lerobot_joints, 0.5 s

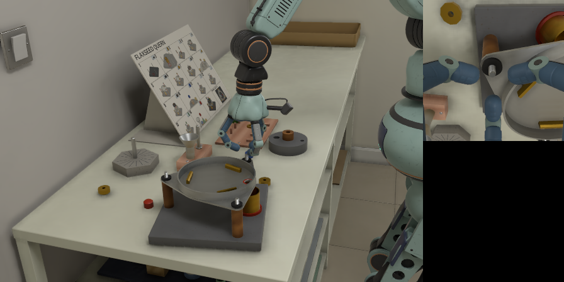R joints -38 36 103 -4 33 -29, 402 324 126, 4 5 -100, 33 94 6, 32, tips 0 -24 133, 21 12 132, -21 12 133. Torso joints 318. Base. Camera 88 1356 647, 33 -85 -41, -94 -34 -5
{"j1.pos": -38.1, "j2.pos": 36.3, "j3.pos": 103.3, "j4.pos": -3.7, "j5.pos": 33.4, "j6.pos": -29.5, "grip.pos": 22, "thumb_x.pos": 0.0, "thumb_y.pos": -23.7, "thumb_z.pos": 132.8, "index_x.pos": 20.7, "index_y.pos": 11.9, "index_z.pos": 132.5, "middle_x.pos": -20.8, "middle_y.pos": 11.5, "middle_z.pos": 132.6, "t1.pos": 318.2, "forward.pos": 0.0, "left.pos": 0.0, "turn_left.pos": 0.0}

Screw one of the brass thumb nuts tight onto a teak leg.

{"j1.pos": -38.2, "j2.pos": 35.9, "j3.pos": 103.1, "j4.pos": -3.6, "j5.pos": 34.1, "j6.pos": -29.5, "grip.pos": 25, "thumb_x.pos": 0.0, "thumb_y.pos": -30.2, "thumb_z.pos": 135.8, "index_x.pos": 25.7, "index_y.pos": 15.0, "index_z.pos": 135.9, "middle_x.pos": -25.8, "middle_y.pos": 14.6, "middle_z.pos": 136.0, "t1.pos": 318.2, "forward.pos": 0.0, "left.pos": 0.0, "turn_left.pos": 0.0}
